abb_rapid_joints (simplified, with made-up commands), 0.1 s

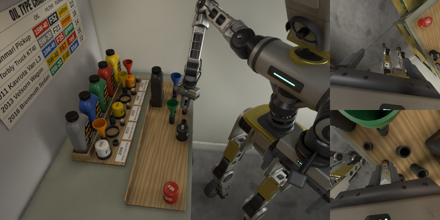R joints 44 105 -100 135 -133 37 25, 191 -371 56, 15 8 -99, 40 -92 -1, 23. L joints 108 59 -82 124 -69 104 -112, 333 216 354, 0 0 -100, 0 -100 0, 110. Torso joints 478. Base. Camera 690 278 812, -36 -62 -69, -86 50 0
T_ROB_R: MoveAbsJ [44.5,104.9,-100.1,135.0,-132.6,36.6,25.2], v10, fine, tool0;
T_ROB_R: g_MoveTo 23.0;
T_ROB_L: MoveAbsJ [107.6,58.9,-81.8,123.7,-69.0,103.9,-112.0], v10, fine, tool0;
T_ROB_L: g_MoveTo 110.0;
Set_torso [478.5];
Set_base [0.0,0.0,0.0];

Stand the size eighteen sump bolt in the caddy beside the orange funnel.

T_ROB_R: MoveAbsJ [45.6,105.2,-101.0,136.0,-134.4,37.7,32.1], v50, fine, tool0;
T_ROB_R: g_MoveTo 0.0;
T_ROB_L: MoveAbsJ [107.6,59.0,-81.8,123.8,-69.0,103.8,-112.0], v10, fine, tool0;
